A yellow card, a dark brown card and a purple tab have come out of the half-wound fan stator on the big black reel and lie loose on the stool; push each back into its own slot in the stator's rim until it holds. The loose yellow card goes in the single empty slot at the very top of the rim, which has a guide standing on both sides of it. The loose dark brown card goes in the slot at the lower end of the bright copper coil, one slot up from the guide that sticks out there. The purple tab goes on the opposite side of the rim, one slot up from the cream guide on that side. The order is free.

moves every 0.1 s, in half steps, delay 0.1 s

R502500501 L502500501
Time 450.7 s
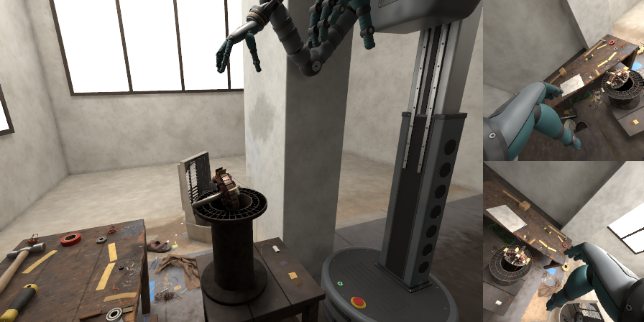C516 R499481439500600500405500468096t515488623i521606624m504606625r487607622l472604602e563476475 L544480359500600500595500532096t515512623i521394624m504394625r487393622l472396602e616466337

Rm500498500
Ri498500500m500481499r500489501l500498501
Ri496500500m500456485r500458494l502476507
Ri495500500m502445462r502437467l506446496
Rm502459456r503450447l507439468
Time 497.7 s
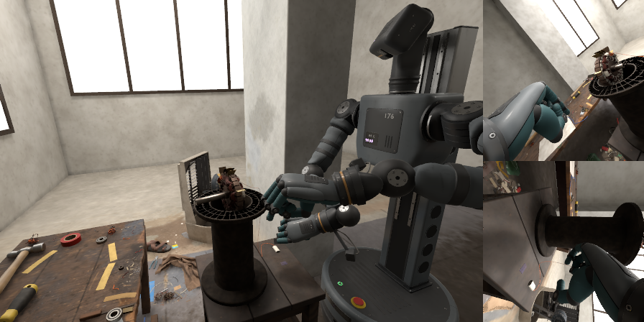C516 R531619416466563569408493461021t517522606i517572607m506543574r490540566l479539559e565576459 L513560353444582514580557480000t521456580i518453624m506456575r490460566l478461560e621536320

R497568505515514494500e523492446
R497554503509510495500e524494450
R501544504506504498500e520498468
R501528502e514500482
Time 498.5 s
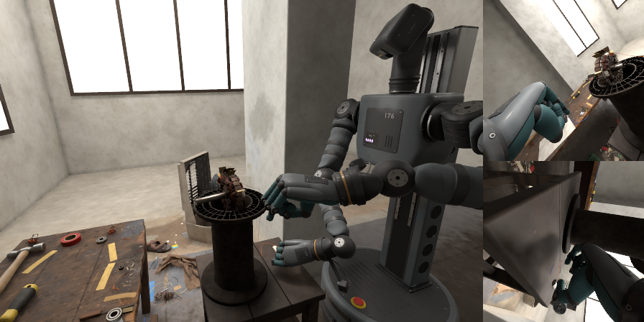C516 R531636417474556579405500469021t517522606i517572607m506543574r490540566l479539559e573576446 L513560353444582514580557480000t521456580i518453624m506456575r490460566l478461560e621536320

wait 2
R499500502 L501500504
hold
L501498504
hold
L501498504
hold
Re493494496
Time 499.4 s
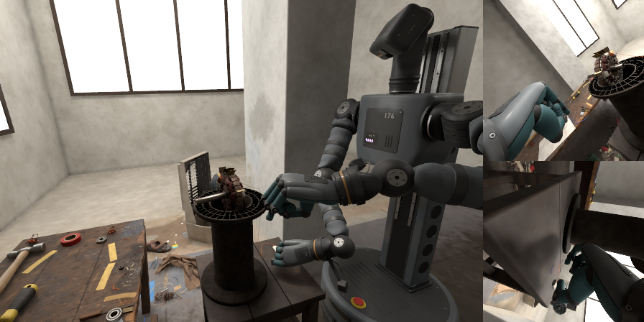C516 R531636418474556579405500469021t517522606i517572607m506543574r490540566l479539559e573576446 L513560353444582514580557481000t521456580i518453624m506456575r490460566l478461560e621536320

Re486488493
Re483486492
Re483484490
R500504500
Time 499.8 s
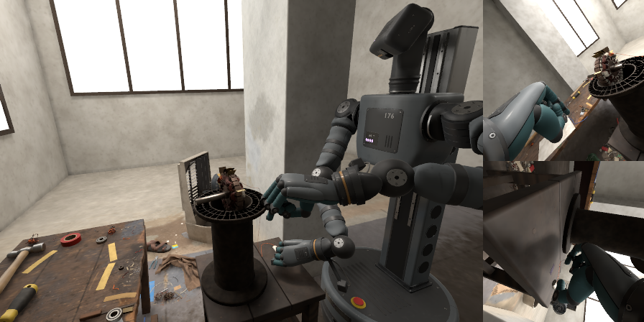C516 R531636418474556579405500469021t517522606i517572607m506543574r490540566l479539559e569573445 L513560354444582514580557480000t521456580i518453624m506456575r490460566l478461560e621536320

R501514502498498501500
R503520503499496498500
R502518501
R502510499500498500500
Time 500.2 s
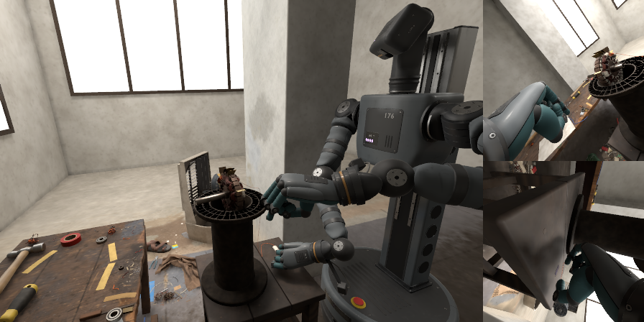C516 R531639418473556579405500468021t517522606i517572607m506543574r490540566l479539559e570573444 L513560354444582514580557480000t521456580i518453624m506456575r490460566l478461560e621536320

hold
R501500502
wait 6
Rt500503500i500498500
Rt500505500i500496500
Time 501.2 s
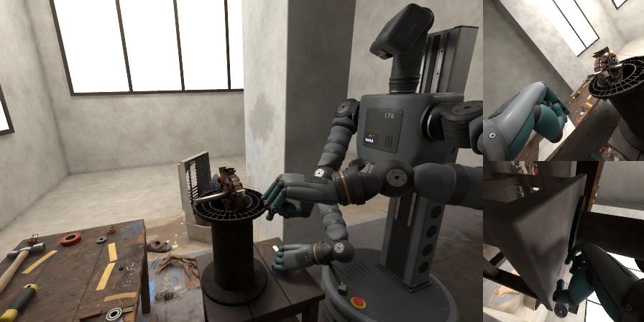C516 R531640417473556578406500467021t517522606i517572607m506543574r490540566l479539559e571574443 L513560353444582514580557480000t521456580i518453624m506456575r490460566l478461560e621536320

Ri500496500
Ri500496500
Rt500502500i500496500
Ri500496500
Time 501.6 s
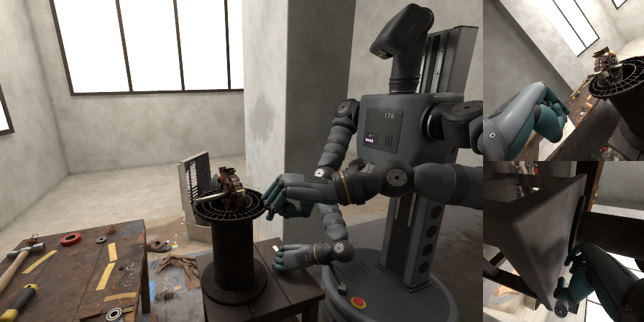C516 R531640418473556578406500467013t517527606i517567607m506543574r490540566l479539559e571574443 L513560353444582514580557480000t521456580i518453624m506456575r490460566l478461560e621536320

Rt500502500i500496500
Rt500503500i500496500
Rt500503500i500496500
Rt501503500i501495500
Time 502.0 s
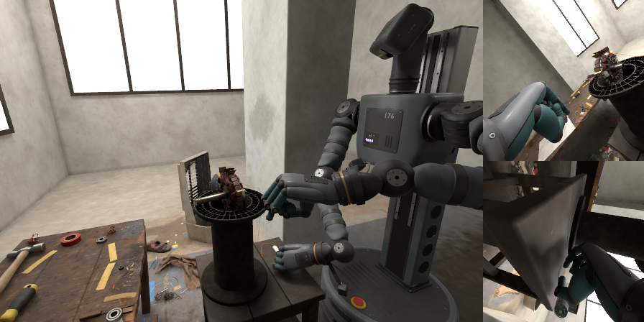C516 R531640418473556578406500467008t517530606i518562607m506543574r490540566l479539559e571574443 L513560353444582514580557480000t521456580i518453624m506456575r490460566l478461560e621536320

Rt501503500i501495500
Rt500503500i500495500
Rt500503500i500495500
Rt500503500i501495500
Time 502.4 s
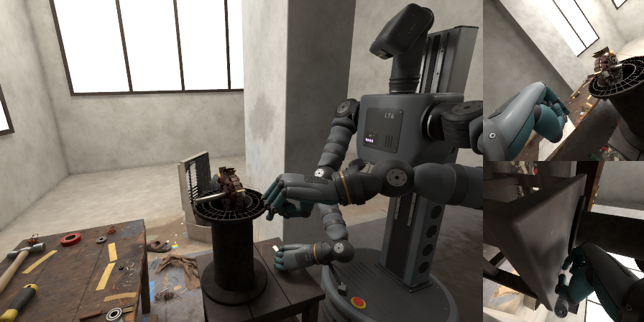C516 R531640418473556578406500467002t518533606i519557608m506543574r490540566l479539559e571574443 L513560353444582514580557480000t521456580i518453624m506456575r490460566l478461560e621536320

Rt500503500i501495500
Rt500503500
Rt500504500i500498500
hold
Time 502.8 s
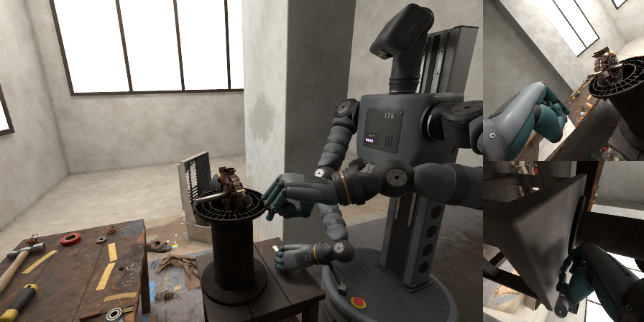C516 R531640418473556578406500467000t518537606i520551608m506543574r490540566l479539559e571574443 L513560353444582514580557480000t521456580i518453624m506456575r490460566l478461560e621536320

Rt500504500
Rt500505500
Rt500500499i500499499
Rt500502498i500497498m500500499r500500499l500500499
Rm500500497r500500497l500500498
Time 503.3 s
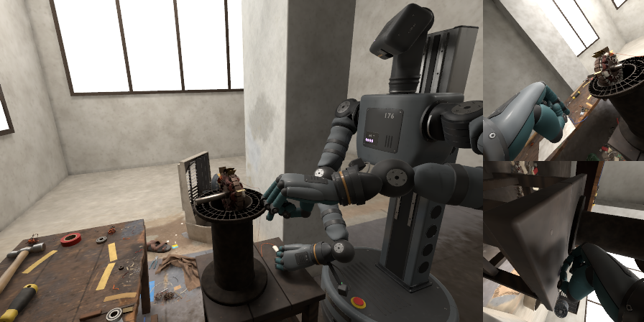C516 R531640418473556578406500467000t517539606i519551608m506543574r490540565l479539559e571574443 L513560353444582514580557480000t521456580i518453624m506456575r490460566l478461560e621536320

R501496502m500500498r500500498
R501486502t500498500i499503500
R501474502t500490501i498514501m500500501r500500502l500500501
R501466502t499484501i498519500m500500502l500500502e489504522
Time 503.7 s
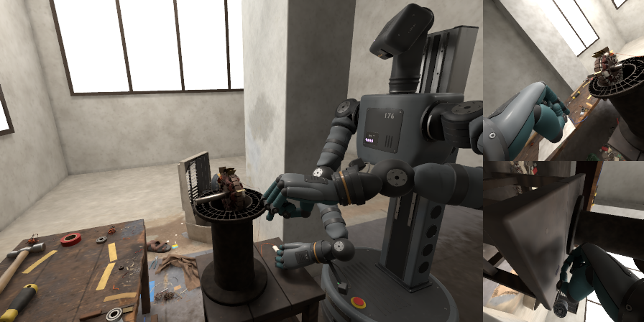C516 R531638418473556578406500467000t517538606i519553608m506543572r490540563l479539557e571574444 L513560353444582514580557480000t521456580i518453624m506456575r490460566l478461560e621536320

R501468502t500486501i498517500m500500502r500500502e496508522
R501480502t500491500m500500502e499504511
Rt500496499
hold
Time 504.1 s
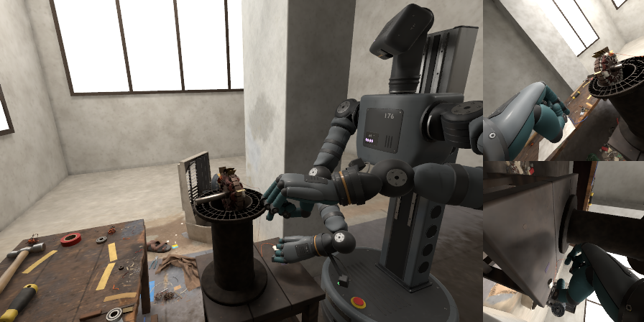C516 R531632418473556578406500467020t517523607i517572608m506543574r490540566l478539559e569575448 L513560354444582514580557480000t521456580i518453624m506456575r490460566l478461560e621536320

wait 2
R502500501
R502508501e500508500 L502508501e498508501
R501518502e500520500 L502518501e498520501
R501522502e500522500 L501522502e498524501
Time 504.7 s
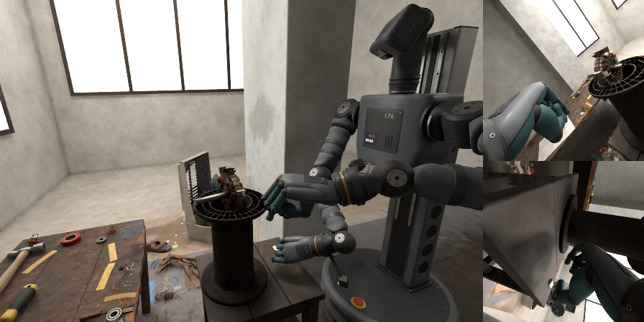C516 R531634418473556578406500467021t517522606i517572608m506543574r490540566l478539559e569577448 L513561353444582514580557480000t521456580i518453624m506456575r490460566l478461560e622538320

R501514502e500514500 L501512504e498516501
hold
hold
hold
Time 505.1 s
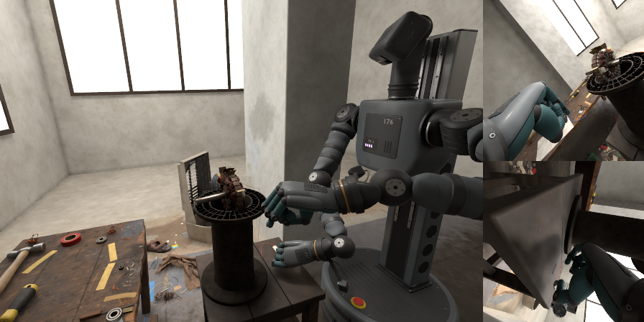C516 R531637418473556578406500467021t517522606i517572608m506543574r490540566l478539559e569579448 L513564354444582514580557481000t521456580i518453624m506456575r490460566l478461560e621540320

L501500502
hold
R502506499
R502516499498498501500
R502520499
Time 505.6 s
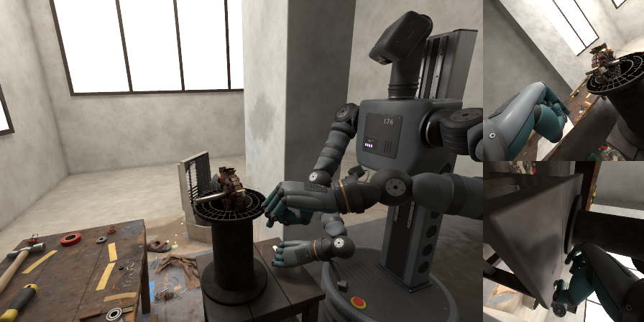C516 R531637418473556579406500467021t517522606i517572608m506543574r490540566l478539559e569579448 L513564353444582514580557481000t521456580i518453624m506456575r490460566l478461560e621540320

R501516502
R501510502
hold
hold
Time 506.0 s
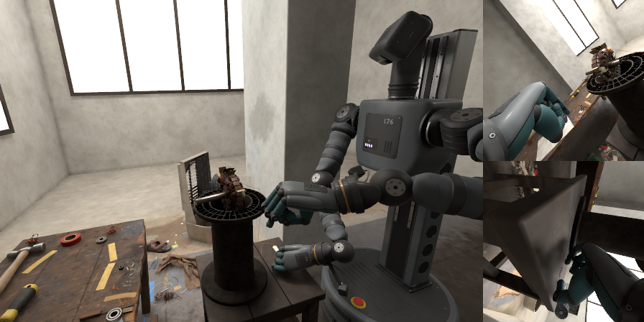C516 R531641418472556578406500466021t517522606i517572608m506543574r490540566l478539559e571579447 L513564353444582514580557481000t521456580i518453624m506456575r490460566l478461560e621540320

Rt500501501i500499500
Rt501505500i501495500
hold
Ri501495500
Ri500495500
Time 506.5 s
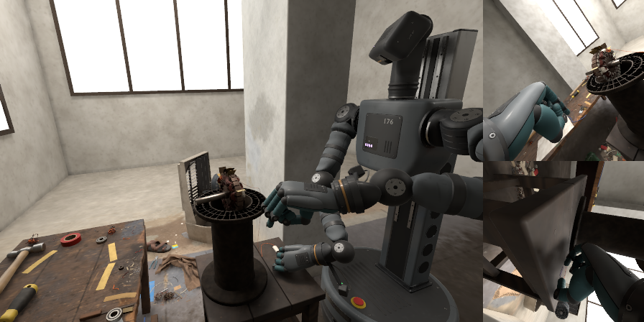C516 R531641418472556578406500466014t517526606i518567608m506543574r490540566l478539559e571579447 L513564353444582514580557480000t521456580i518453624m506456575r490460566l478461560e621540320

Rt500501500i500495500
Rt500502500i500495500
Rt501503500i501495500
Rt501504500i501495500
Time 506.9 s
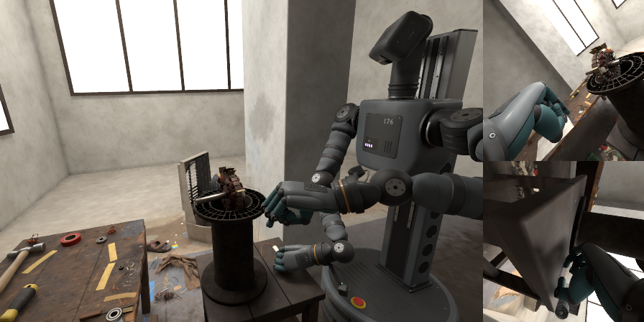C516 R531641418472556578406500466010t517528606i518563608m506543574r490540566l478539559e571579447 L513564353444582514580557480000t521456580i518453624m506456575r490460566l478461560e621540320

Rt501504500i501495499
Rt500500499i500498499
Rt500502499i500496498m500500498r500500499l501500499
Rt501503498i501495497m500500497r500500497l501500497
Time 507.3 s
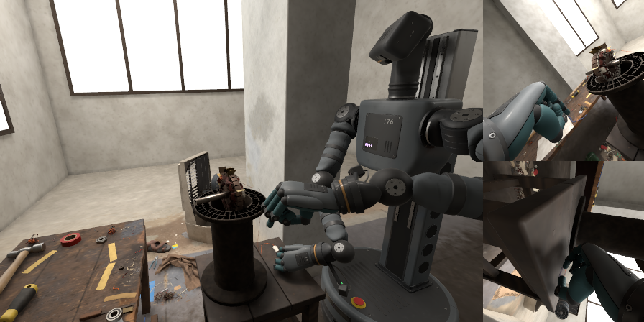C516 R531641417472556578406500466008t517529606i518561609m506543574r490540566l478539559e571579447 L513564353444582514580557480000t521456580i518453624m506456575r490460566l478461560e621540320

Rm500500497
R501500502m500500497r500500497l501500497
Rm500500497r500500497l500500498
Rm500500497l500500498
Rm500500497r500500497l500501498
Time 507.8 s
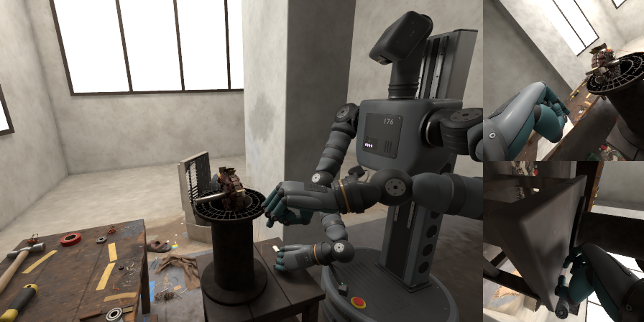C516 R531641417472556578406500466007t517530606i518562609m507543569r490540561l479539555e571579447 L513564353444582514580557480000t521456580i518453624m506456575r490460566l478461560e621540320

R501494502
R501488502i501494497m500500497r500501498l500501498
R499480502t499501499i501495498m500501498l500501499
R500476500m500501499r499502500
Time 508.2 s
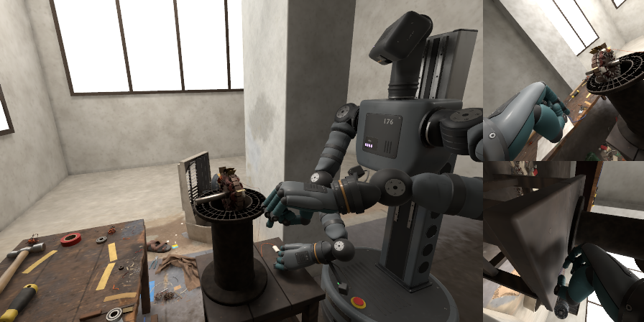C516 R531639418472556578406500466007t519530606i518562609m507544566r490540559l479540553e570579448 L513564353444582514580557480000t521456580i518453624m506456575r490460566l478461560e621540320

R503466495498498499500m500500501l500500501
R506452490493494498500m500500502r500501501
R507438481486488493500r500500501
R508428475479484491500e460482536
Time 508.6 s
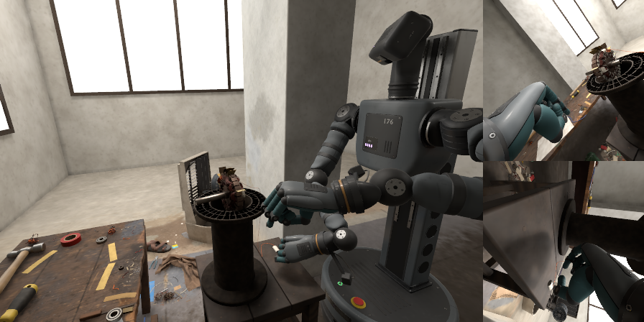C516 R532630415470560574407500463008t518530607i518561609m507544567r490542559l478541554e566578451 L513564353444582514580557480000t521456580i518453624m506456575r490460566l478461560e621540320

R509422473475480490500e459478532
R510420466474480488500r500500501l501500501
R508422462474480486500t499502498
R508424461472478489500t499503498i501494497r500500499l501500500
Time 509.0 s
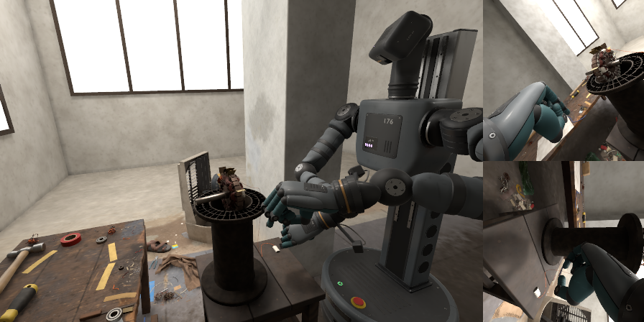C516 R533614408466575556414499449008t518530607i518561609m507544567r490542560l479540554e558574458 L513564354444582514580557480000t521456580i518453624m506456575r490460566l478461560e621540320

R508424461472478489500i501495497m500500499l500500499
R506424461474480488500t499501499
R506424461474480488500
R508426461472478489500i500495498m500500501r500500501l500500501e480478501
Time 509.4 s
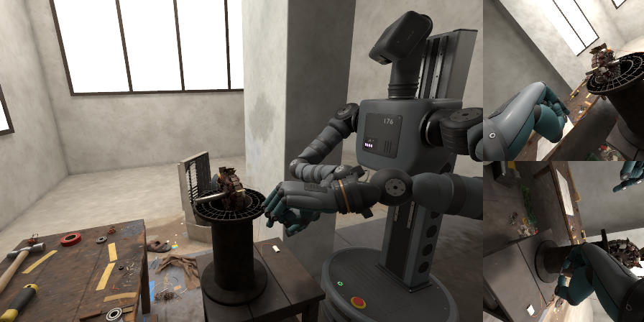C516 R535597398466588533423494437008t518530607i518561609m507544566r490541559l478540554e553571461 L513564353444582514580557480000t521456580i518453624m506456575r490460566l478461560e621540320

R506426461472478489500
R502424462474480488500
R497418459481488493500
R494412456493500498500e477440444
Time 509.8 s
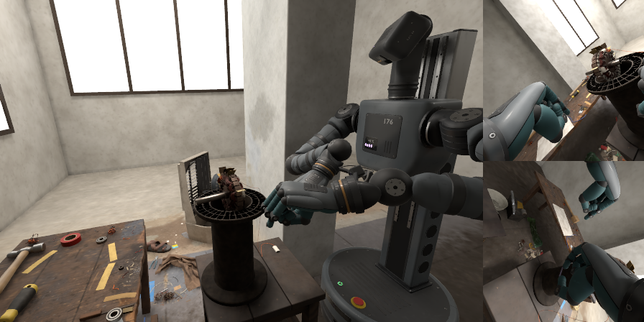C516 R535581388471595510433487427008t517530607i518561609m507544567r490541560l478540554e550566460 L513564354444582514580557480000t521456580i518453624m506456575r490460566l478461560e621540320

R487408460502510499500e465406439
R475408469506514500500e464388450
R461420488507512502500e469396477 L508508508501494502500
R450436507505510503500e474414505 L516514514499484504500
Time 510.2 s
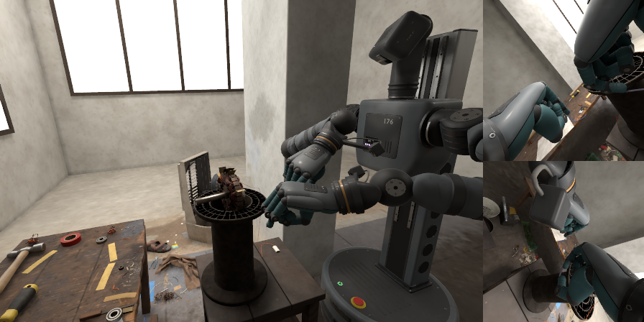C516 R531561380472595514428489432008t517530607i518561609m507544567r490541560l478540555e543548449 L513564353444582513580558481000t521456580i518453624m506456575r490460566l478461560e621540320

R439448521503512503500e477424521 L521518517498476507500e517560516
R426456526505512503500e481424528 L523520517496472509500e515572525
R416466525505512503500e487432528 L522520519497468511500e510574530
R414482519505512503500e494458516 L515518523497466511500
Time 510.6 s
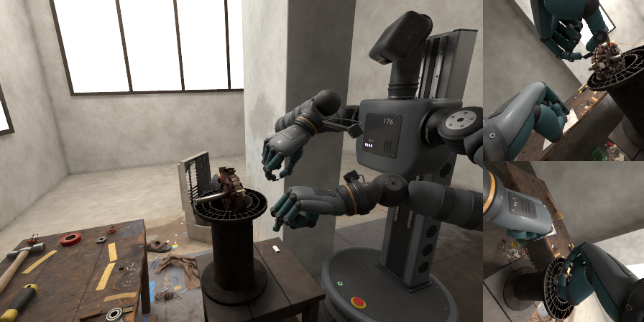C516 R516550384471594521422490438008t517530607i518561609m507544567r490541560l478540555e538529452 L517568356438579501579562495000t521456580i518453624m506456575r490460566l478461560e625551323

R418500512504510501500 L505516528497468511500
R431512506502508501500 L492510531497468511500
R448520508503508503500t500502499i501495498l501500500 L482506532498468509500
R468524511t500503498i501495497m500500499r500500499l501500499 L477502531498468509500
